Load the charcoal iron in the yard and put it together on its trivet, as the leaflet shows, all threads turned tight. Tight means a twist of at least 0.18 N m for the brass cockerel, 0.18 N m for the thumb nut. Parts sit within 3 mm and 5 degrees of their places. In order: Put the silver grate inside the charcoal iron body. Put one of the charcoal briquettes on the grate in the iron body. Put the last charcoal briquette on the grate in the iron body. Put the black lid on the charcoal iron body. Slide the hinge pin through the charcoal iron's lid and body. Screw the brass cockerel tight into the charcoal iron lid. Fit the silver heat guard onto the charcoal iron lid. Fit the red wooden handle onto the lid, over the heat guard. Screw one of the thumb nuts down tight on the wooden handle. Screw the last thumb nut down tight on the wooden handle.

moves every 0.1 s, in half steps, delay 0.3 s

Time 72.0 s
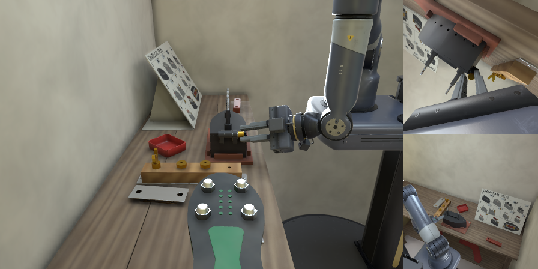C523 R523579430411526538494576435024e575480407

hold
R510498496
R522492490498500500500
R534484481490502498500
R537474473478506496500
R501470476460514493500
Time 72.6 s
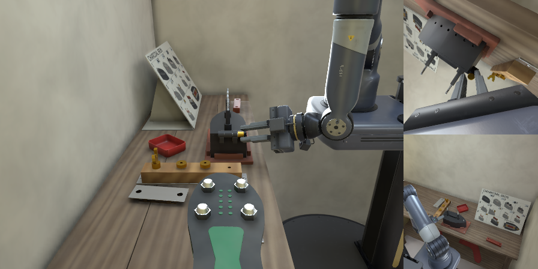C523 R523579430411526539494576435021e576480407

R458470483442520489500
R434474489436526487500
R434480489438530487500
R434486489440532487500
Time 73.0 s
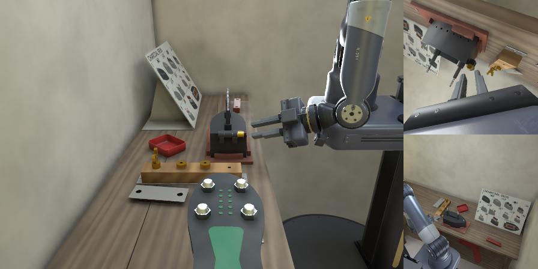C523 R529574424414535538493564424021e584470412

R434488489440536487500
R436490489444538485500
R436492487448542483500
R436494487450546483500
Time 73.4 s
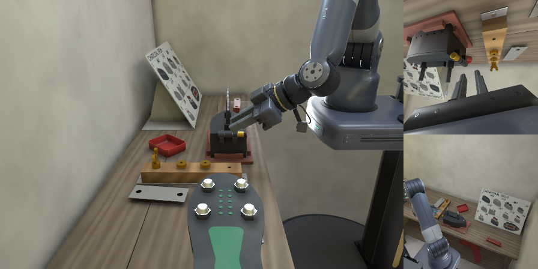C523 R516569422425557534480529406021e580458431

R436498487452548483500
R438500489456550481500
R438500489460552477504
R438502487463554475500
